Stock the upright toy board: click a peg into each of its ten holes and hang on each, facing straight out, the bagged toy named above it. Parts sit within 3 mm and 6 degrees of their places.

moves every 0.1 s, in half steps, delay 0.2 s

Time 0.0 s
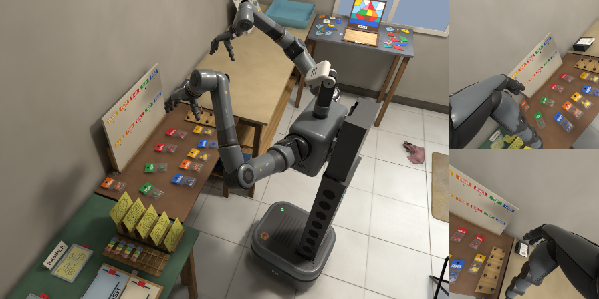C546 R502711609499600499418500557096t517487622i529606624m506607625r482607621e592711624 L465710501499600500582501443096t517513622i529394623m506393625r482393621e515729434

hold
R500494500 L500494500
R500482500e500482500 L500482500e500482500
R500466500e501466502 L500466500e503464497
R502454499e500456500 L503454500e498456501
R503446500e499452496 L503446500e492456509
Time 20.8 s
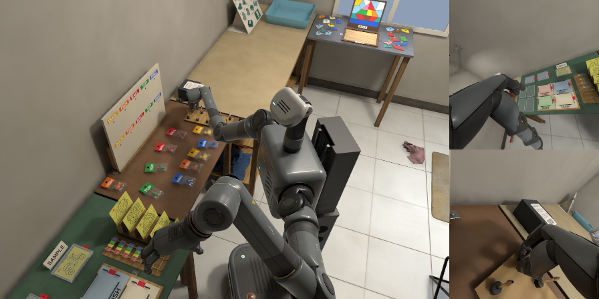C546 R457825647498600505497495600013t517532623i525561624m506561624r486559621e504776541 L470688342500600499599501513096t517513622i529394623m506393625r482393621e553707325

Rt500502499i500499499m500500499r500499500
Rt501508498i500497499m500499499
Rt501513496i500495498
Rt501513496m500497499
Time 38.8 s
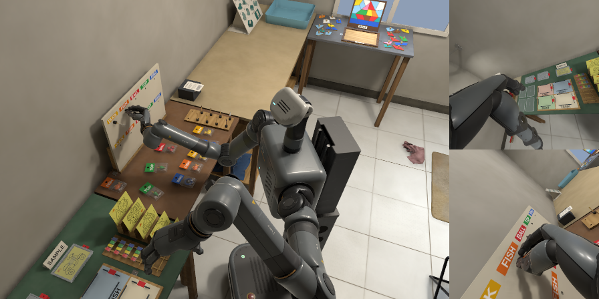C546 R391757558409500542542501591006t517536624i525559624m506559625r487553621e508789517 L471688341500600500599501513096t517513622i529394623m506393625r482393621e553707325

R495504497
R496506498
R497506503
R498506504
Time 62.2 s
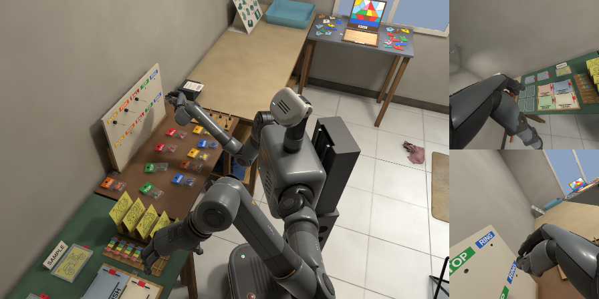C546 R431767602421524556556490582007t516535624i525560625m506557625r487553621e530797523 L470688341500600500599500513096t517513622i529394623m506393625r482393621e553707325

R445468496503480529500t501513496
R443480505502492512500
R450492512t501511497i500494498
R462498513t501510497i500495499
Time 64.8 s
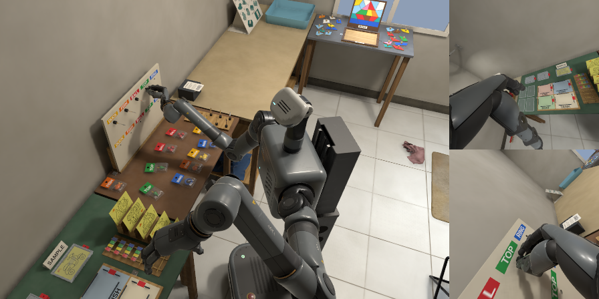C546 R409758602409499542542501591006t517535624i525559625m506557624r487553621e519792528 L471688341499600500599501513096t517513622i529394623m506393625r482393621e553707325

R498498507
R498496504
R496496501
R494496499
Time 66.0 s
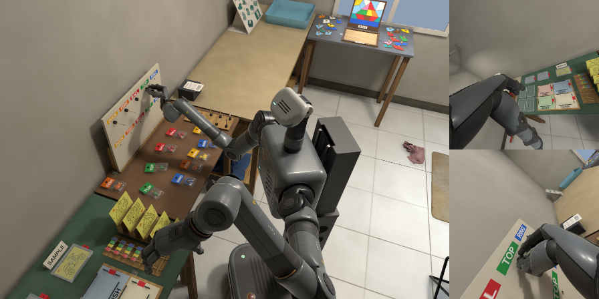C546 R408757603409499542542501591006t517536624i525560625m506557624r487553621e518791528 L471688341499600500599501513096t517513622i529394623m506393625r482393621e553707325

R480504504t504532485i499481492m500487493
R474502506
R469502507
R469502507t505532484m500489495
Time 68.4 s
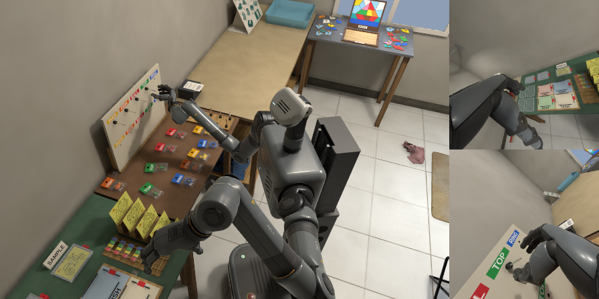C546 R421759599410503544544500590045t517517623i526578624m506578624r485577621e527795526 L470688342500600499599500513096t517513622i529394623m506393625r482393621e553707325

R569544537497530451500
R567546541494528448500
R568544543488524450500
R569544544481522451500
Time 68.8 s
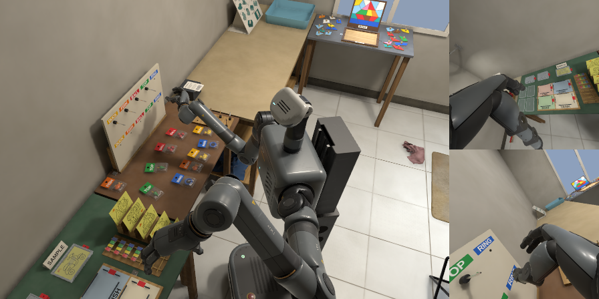C546 R437768605425530559558486581045t517517623i526578624m506578624r485577621e534797526 L470689341500600500599500513096t517513622i529394623m506393625r482393621e553707325

R571546546477520452500
R571546546474518452500
R572546547469514453500
R570548549465508456500
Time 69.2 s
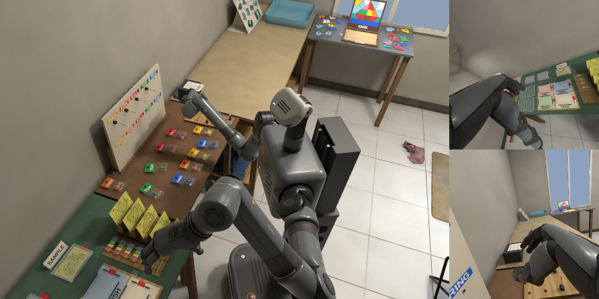C546 R454779615452562561562475574045t517517623i526578624m506578624r485577621e535796530 L470688341500600500599501513096t517513622i529394623m506393625r482393621e553707325

R571548550460504460500
R573546552459502461500e475486517
R573546552455498464500e454488501
R567550548453494471500e447484502
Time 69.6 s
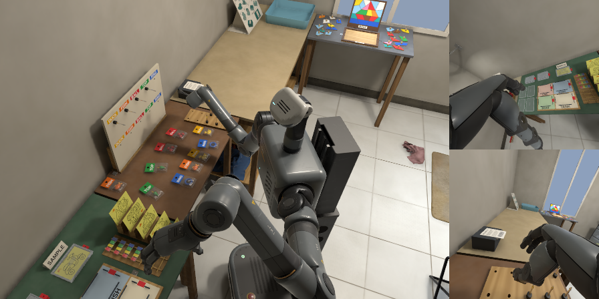C546 R470791625479588542558476578045t517517623i526578624m506578624r485577621e534793537 L470688341500600500599501513096t517513622i529394623m506393625r482393621e553707325

R556550544457494476500e449478507
R542550536465494479500e465476518
R519546523482496487500e486486514
R500540513
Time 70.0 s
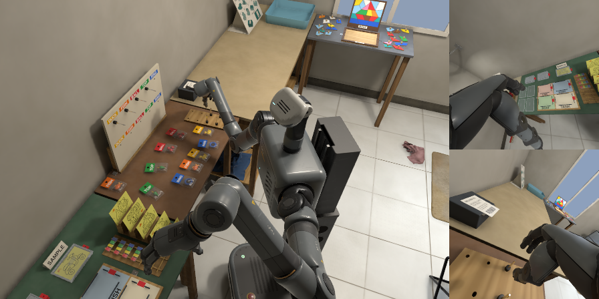C546 R485802634498599510552492585045t517517623i526578624m506578624r485577621e524790538 L470689341500600500599501513096t517513622i529394623m506393625r482393621e553707325

R494524505
R497506500
hold
hold
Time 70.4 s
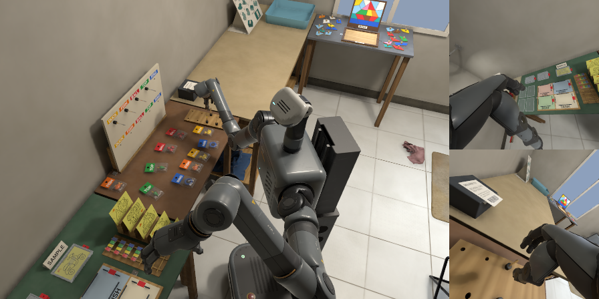C546 R485809637502600505550495586045t517517623i526578624m506578624r485577621e522788540 L470688342500600499599500513096t517513622i529394623m506393625r482393621e553707325

hold
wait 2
R498516501t500503500i500498500m500497500r500497500
R498534504t500505500i500496500m500495500r500495500
R500550503m500495500
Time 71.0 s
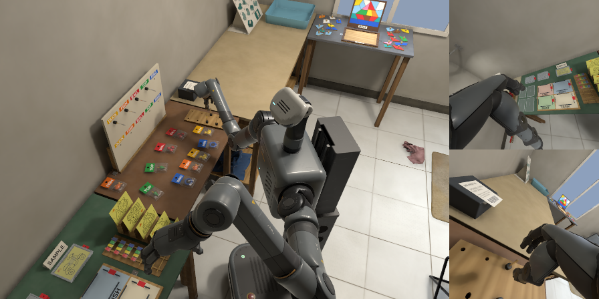C546 R485809637502600505550495586045t517517623i526578624m506578624r485577621e522788540 L470688342500600499599500513096t517513622i529394623m506393625r482393621e553707325

R501554502t500504500i500496500m500495500r500495500
R500548500t500503500i500496500m500495500r500495500
R499536498t500503500i500496500m500495500r500495500
R500520500t500503500i500496500m500495500r500495500
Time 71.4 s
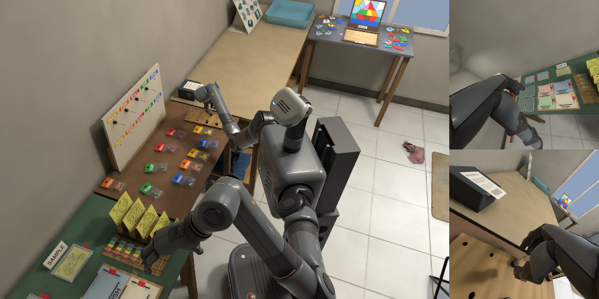C546 R485819637502600505550495586035t517521623i526574624m506572624r485572621e523789538 L470688342500600499599500513096t517513622i529394623m506393625r482393621e553707325

R502512499t500503500i500496500m500495500r500495500
Rt500503500i500496500m500495500r500495500
Rt500503500i500496500m500495500r500495500
Rt500504500i500496500m500495500r500495500
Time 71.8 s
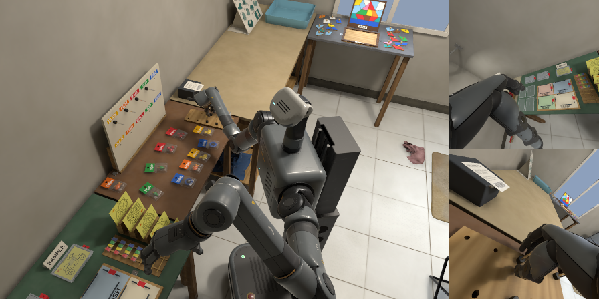C546 R485824637502600505550495586028t517524623i526569624m506567624r486567621e523789538 L470688341500600500599500513096t517513622i529394623m506393625r482393621e553707325

Ri500496500m500495500r500495500
Rt500504500i500496500m500495500r500495500
Rt500504500i500496500m500495500r500495500
Rt500504500i500496500m500495500r500495500
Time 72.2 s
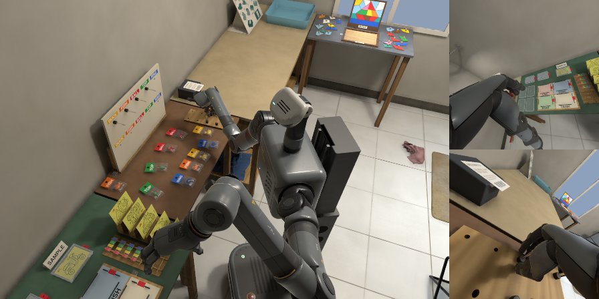C546 R485824637502600505550495586017t517528623i525564624m506560625r486560621e523790537 L470688341500600499599500513096t517513622i529394623m506393625r482393621e553707325

Rt500504500i500496500m500495500r500495500
Rt499502500i500496500m500499500r500496500
Rt500501500i500499500m500499499
Rt500506498i500499499m500498498
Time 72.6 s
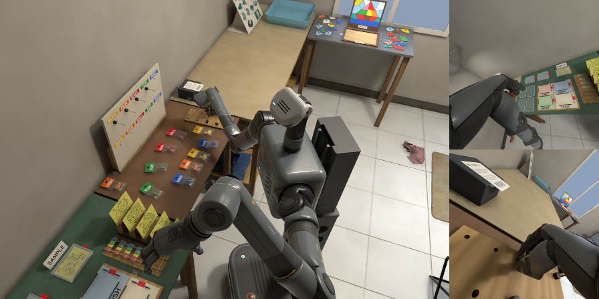C546 R485824637502600505550494586009t517532624i525560624m506555625r487554621e523790538 L470688342500600499599501513096t517513622i529394623m506393625r482393621e553707325

Rt501510497i500496498m500496498
R500500500
R500490500
R500478500
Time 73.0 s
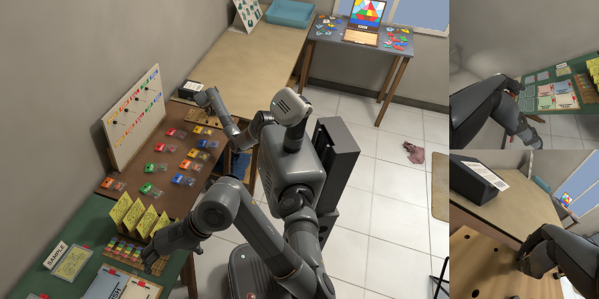C546 R485824637502600505550495586008t517533623i525559624m506555625r487552621e523790538 L470688342500600499599500513096t517513622i529394623m506393625r482393621e553707325

R504452499
R506432495501500502500
R491424489512504508500
R476428483525506515500
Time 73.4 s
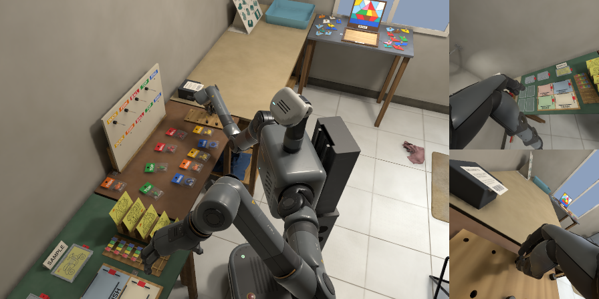C546 R486819637502600505550494586007t517533623i525559624m506555625r487552621e523789538 L470688342500600499599500513096t517513622i529394623m506393625r482393621e553707325

R462438479536508522500
R453448476541508526500t501510497i500495498m500495498
R447450476542506530500t501511497i499494498
R447452476542504533500t501512497
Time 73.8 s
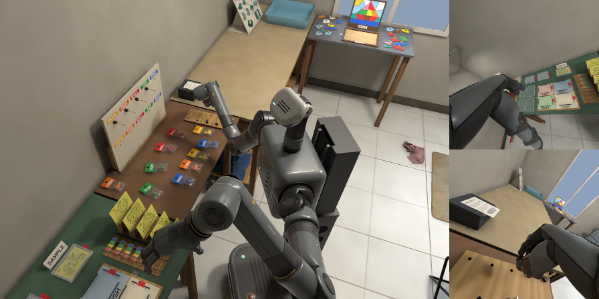C546 R481803634491597522555486583007t517533623i525559624m506555625r487552621e522791533 L470688342500600499599500513096t517513622i529394623m506393625r482393621e553707325

R447452476540500537500t501510497
R446450477537496539500t501511496
R445450480533494540500t501509497
R445452480531492542500t501508498i500495499
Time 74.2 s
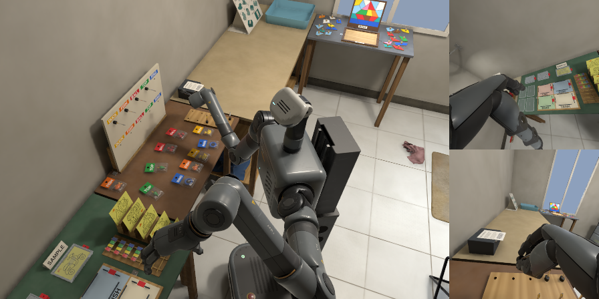C546 R468792630470580551562475574006t517534623i525559624m506555625r487552621e523795523 L470688341500600499599500513096t517513622i529394623m506393625r482393621e553707325

R445450480528488544500t501507498i500496499m500496498
R444450481524482545500t501508498e515506496
R442448482521478545500m500497499e530506522
R443450484518476545500e538502541
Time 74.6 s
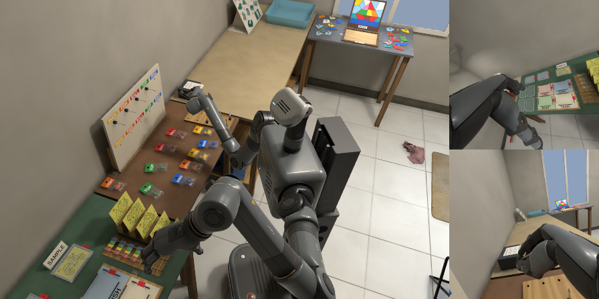C546 R455780626445553565565478573007t517533623i525559624m506555625r487552621e524797517 L470689341500600499599500513096t517513622i529394623m506393625r482393621e553707325

R443450484510474544500e527498540 L501498502
R442452485504470543500t501510497i500495498m500496498
R443456490503468542500t501511497i500494498m500495498
R445464496502472537500t501512497
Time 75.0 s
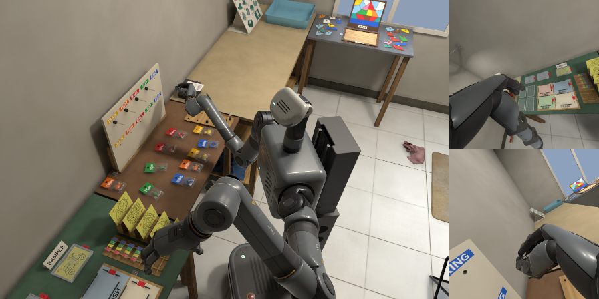C546 R442767622422522558557490581007t517533623i525559624m506555625r487552621e530797523 L471688342500600499599501513096t517513622i529394623m506393625r482393621e553707325

R445474506500484523500i499493498m500495498r500499500
R445484511
R452494513t501510497i500494498
R464498513t501509497i500495498
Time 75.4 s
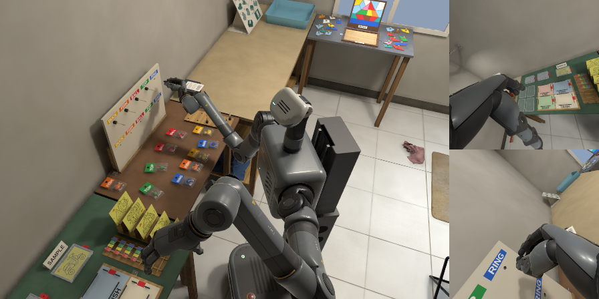C546 R429758621409499542542501591006t517534623i525559624m506555625r487552621e527795529 L471688342500600500599501513096t517513622i529394623m506393625r482393621e553707325

R483500508t501508497m500496498
hold
Ri500496499
R500500500
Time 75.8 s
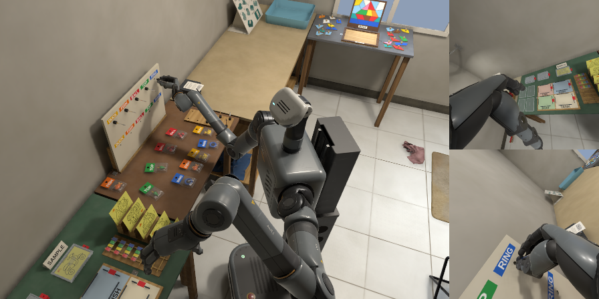C546 R421757623409499542542501591007t517533623i525558624m506555625r487551621e521792531 L470688341500600500599500513096t517513622i529394623m506393625r482393621e553707325

hold
hold
hold
hold
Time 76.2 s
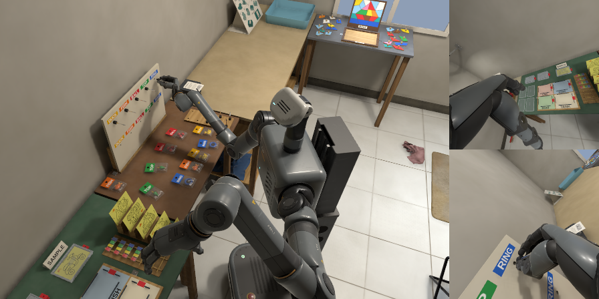C546 R421758623409499542542501591007t517533623i525559624m506554625r487551621e521792531 L470688342500600499599501513096t517513622i529394623m506393625r482393621e553707325

hold
R494498502e492496499
R487498506e486494501
R487498506e487492503
R490500503e491494502
R494496502e494496502
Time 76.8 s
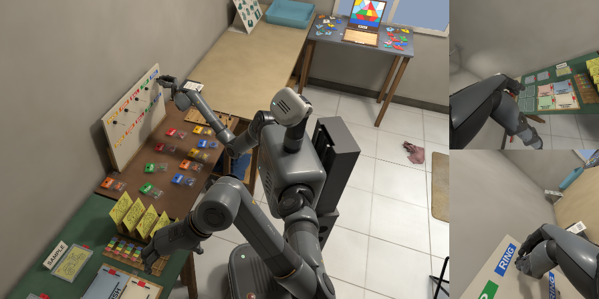C546 R420757624409499542542501591007t517533623i525559624m506554625r487551621e519791531 L471688342500600499599501513096t517513622i529394623m506393625r482393621e553707325

R496496501e496498501
Re497498500
R496498495
R495502497t501510497i500494498
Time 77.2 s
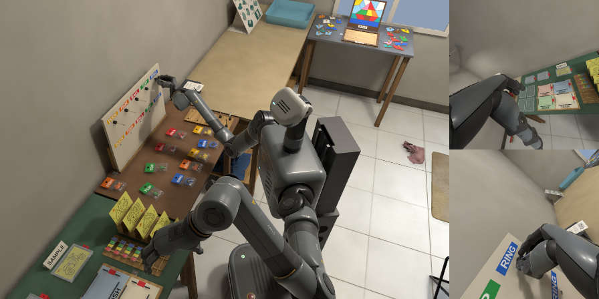C546 R418757624409499542542501591007t517533623i525559624m506554625r487551621e518790531 L471688342500600499599501513096t517513622i529394623m506393625r482393621e553707325

R496504498t501512497i499493498m500495498
R498504501
R499504506t500510497i500494498
R501502507t500509497i500495498m500496498
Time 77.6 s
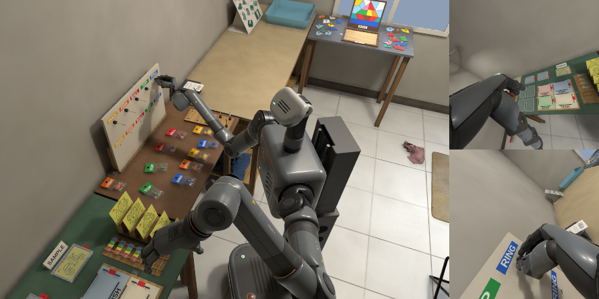C546 R418757624409499542542501591007t517534623i525558624m506555625r487551621e517790531 L471688342500600499599501513096t517513622i529394623m506393625r482393621e553707325

R501500507t501510497i500494498
R499498506t501512497m500495498
R497494503
R497494500i500494498
